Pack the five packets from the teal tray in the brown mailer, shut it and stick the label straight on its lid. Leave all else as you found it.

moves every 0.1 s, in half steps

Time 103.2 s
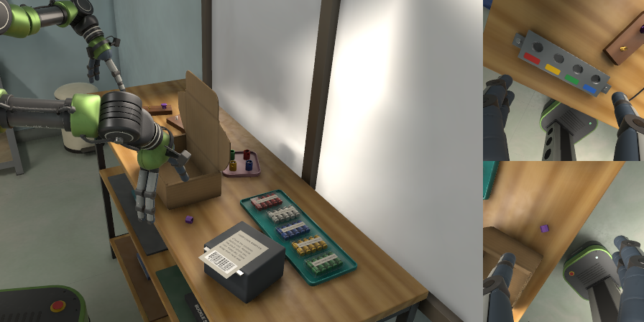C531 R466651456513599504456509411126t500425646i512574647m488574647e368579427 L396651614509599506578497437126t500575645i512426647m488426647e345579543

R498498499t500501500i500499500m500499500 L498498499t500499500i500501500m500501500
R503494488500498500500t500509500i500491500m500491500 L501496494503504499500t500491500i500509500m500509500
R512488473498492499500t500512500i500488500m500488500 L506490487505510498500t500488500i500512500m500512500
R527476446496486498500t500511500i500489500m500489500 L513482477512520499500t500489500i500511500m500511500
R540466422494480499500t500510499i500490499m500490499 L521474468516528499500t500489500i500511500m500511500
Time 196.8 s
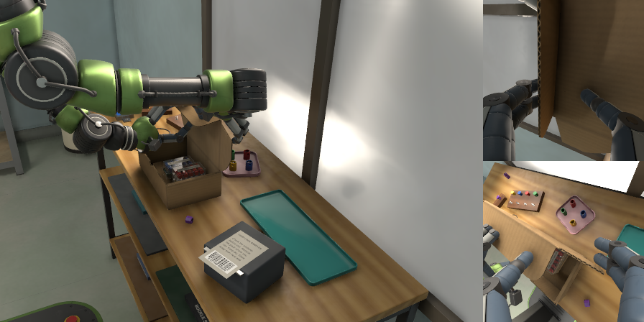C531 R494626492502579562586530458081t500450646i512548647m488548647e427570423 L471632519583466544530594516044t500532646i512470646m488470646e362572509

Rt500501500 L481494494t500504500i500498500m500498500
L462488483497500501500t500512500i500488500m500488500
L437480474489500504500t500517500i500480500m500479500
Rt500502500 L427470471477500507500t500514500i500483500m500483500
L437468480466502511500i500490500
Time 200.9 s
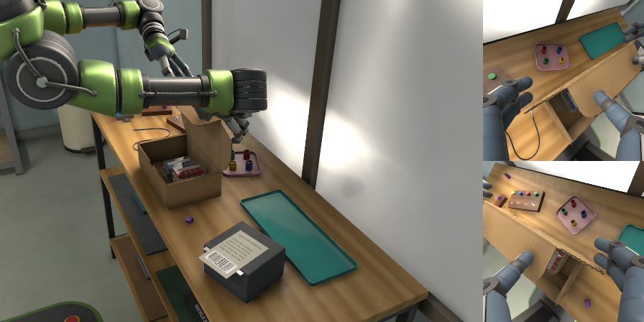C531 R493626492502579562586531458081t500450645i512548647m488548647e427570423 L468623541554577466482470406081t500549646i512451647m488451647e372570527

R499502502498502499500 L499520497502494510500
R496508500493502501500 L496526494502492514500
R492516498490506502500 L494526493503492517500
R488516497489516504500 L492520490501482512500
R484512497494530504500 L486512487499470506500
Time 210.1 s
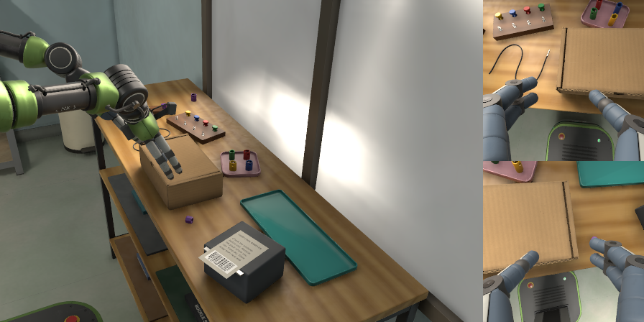C531 R464647482543590505543484411065t500459646i512541647m488542647e393571402 L438645520546581537548513413066t500542646i512459647m488460646e321568511

R553486423490462478500t500512500i500488500m500488500 L579494558470474526500t500488500i500512500m500512500
R556494416488460477500t500512500i500488500m500488500 L580494561470474528500t500488500i500512500m500512500
R555500413488458477500t500513500i500488500m500488500 L580492561470474528500t500488500i500512500m500512500
R554504410488458477500t500512500i500488500m500487500 L577492562471474529500t500498500i500502500m500501500
R552506410489456475500t500506500i500495500m500489500 L575492558471474529500t500494499i500505499m500504500
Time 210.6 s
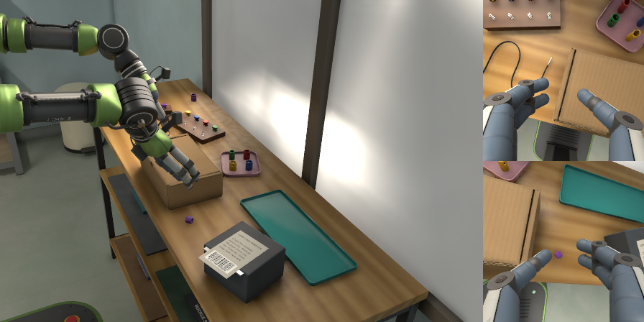C531 R476646465554583513563470428030t500477646i512524647m488525647e386570403 L453644532523594525561506421038t500528646i512472647m488473647e345573510

R548508410491456476500t500504500i500494500m500494500 L561494550476478524500t500498500i500502500m500501500
R542508409491456476500t500503499i500498499m500498499 L547494537483484519500t500494499i500504499m500504499
R534508410490456478500t500507498i500495499m500497499 L527496523491490511500t500497500i500503500m500503500
R526508409490456478500t500501500i500498500m500498500
R519508410490456478500m500499500 Lt500495498i500505499m500504499
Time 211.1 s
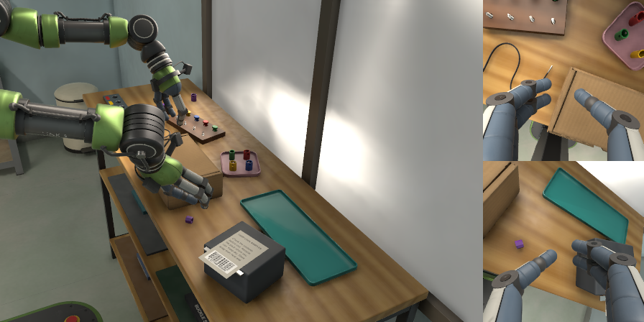C531 R484648448561575526576456451020t500482645i512519646m488519646e383570410 L461644538511598517567505426029t500523645i512476646m488477646e362572515

R510508410491456476500t500497501 Lt500499500i500501500m500501500
R503508411491456476500 Lt500496499i500503499m500503499
R498506413491458476500 Lt500500501i500500501m500500501
R491506414490458474500 Lt500502501
R486506419489460471500
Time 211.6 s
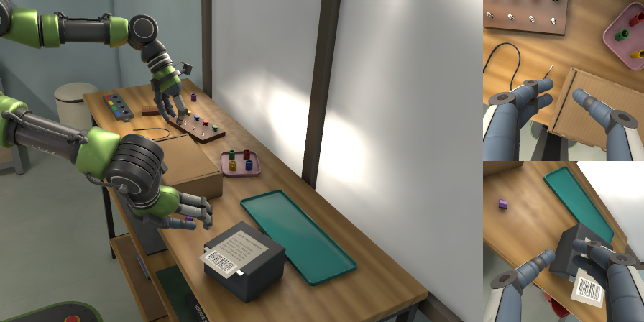C531 R485649430563566541577441477022t500480646i512519647m488519646e384571418 L461644538511598517568505426026t500521645i512478647m488478647e362572515

R483506422488462468500
R482506424486464467500 L498498499
R482506428484466467500
R484506429484466467500
R487508432483468466500
